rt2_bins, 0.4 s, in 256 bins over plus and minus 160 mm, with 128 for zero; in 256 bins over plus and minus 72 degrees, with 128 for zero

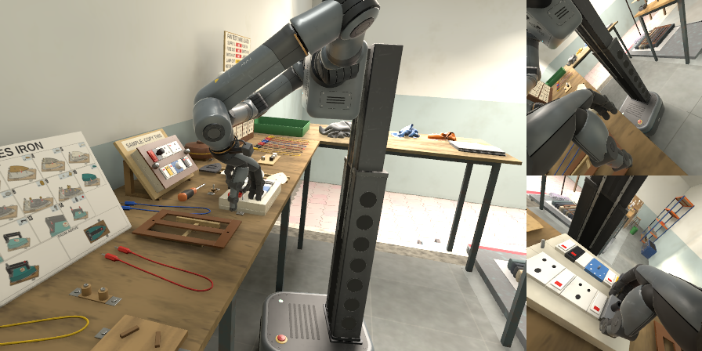R 338 122 66, -1 0 -100, -97 25 1, 40, tips 18 16 123, 26 72 124, 6 72 124, -14 43 56. L 290 472 158, 0 0 -100, 50 87 0, 72, tips 17 -2 124, 28 -91 125, 6 -91 125, -13 -41 66. Base. Camera 233 1245 463, 2 -95 -30, -100 -4 6

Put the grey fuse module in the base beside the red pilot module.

0 128 128 122 128 128 128 184 127 112 130 129 136 129 128 136 130 128 128 128 128 128 128 128 128 128 62 128 128 128 128 128 128 128 128 128 128 128 128 128 128 128
